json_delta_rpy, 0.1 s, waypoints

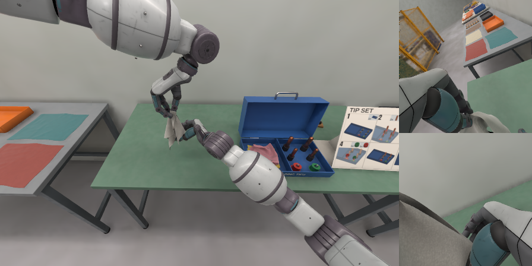R 724 97 141, 21 84 -50, 97 -25 0, 46, tips 22 25 153, 30 91 154, 6 92 154. L 666 112 311, 1 0 -100, 28 -96 0, 0, tips 21 -47 154, 30 -62 155, 6 -60 154. Base. Head 0 44. Camera 198 0 647, 72 0 -69, 0 -100 0

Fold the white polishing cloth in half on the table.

{"right": {"position": {"x": -0.6, "y": -3.7, "z": -0.3}, "rotation": {"roll": -0.7, "pitch": -0.3, "yaw": -0.5}, "thumb": {"thumb_x": -0.6, "thumb_y": -0.1, "thumb_z": -0.5}, "index": {"index_x": 0.0, "index_y": 0.1, "index_z": 0.0}, "middle": {"middle_x": -0.1, "middle_y": -0.4, "middle_z": -0.3}}, "left": {"position": {"x": 0.1, "y": 0.2, "z": -0.1}, "rotation": {"roll": 0.0, "pitch": 0.0, "yaw": -0.4}, "thumb": {"thumb_x": 3.7, "thumb_y": -26.8, "thumb_z": -10.8}, "index": {"index_x": -1.1, "index_y": 17.6, "index_z": -7.3}, "middle": {"middle_x": 0.9, "middle_y": 7.1, "middle_z": -3.8}}, "base": {"forward": 0.5, "left": -0.2, "turn_left": 0.0}, "head": {"pan": -0.7, "tilt": 0.0}}
